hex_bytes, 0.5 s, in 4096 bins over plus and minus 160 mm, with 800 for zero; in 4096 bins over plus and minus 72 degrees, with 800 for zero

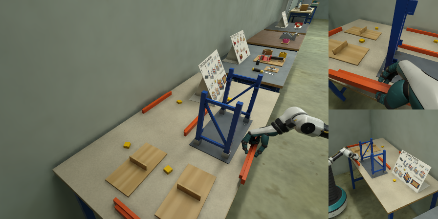R 380 593 557, -27 87 -42, -82 2 56, 21, tips 15 30 124, 24 65 125, 6 65 125, -10 43 56, -22 42 51. Base. Camera 679, 0 56 83, 100 0 0

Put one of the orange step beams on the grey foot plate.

3CC9DB33E80881D820F11800800800800800800800800800800800800800800800800800800
